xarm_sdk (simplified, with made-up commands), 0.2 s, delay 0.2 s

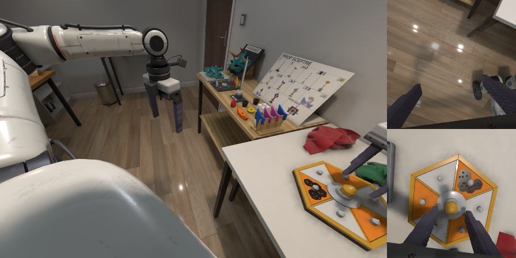R 604 -154 103, 0 0 -100, 53 85 0, 58. L 377 420 152, 0 0 -100, 0 -100 0, 128. Base. Camera 133 58 469, 56 52 -64, 68 -74 0
right.set_servo_cartesian([603.9, -154.3, 103.3, 179.9, -0.2, 147.9])
right.set_gripper_position(383)
left.set_servo_cartesian([376.8, 419.7, 151.7, 180.0, 0.0, 0.1])
left.set_gripper_position(850)
base.move(0.0, 0.0, 0.0)

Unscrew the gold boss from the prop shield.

right.set_servo_cartesian([606.1, -155.3, 73.5, 179.9, -0.2, 148.0])
left.set_servo_cartesian([376.8, 419.7, 151.8, 180.0, 0.0, 0.1])
base.move(-0.1, 0.0, 0.0)
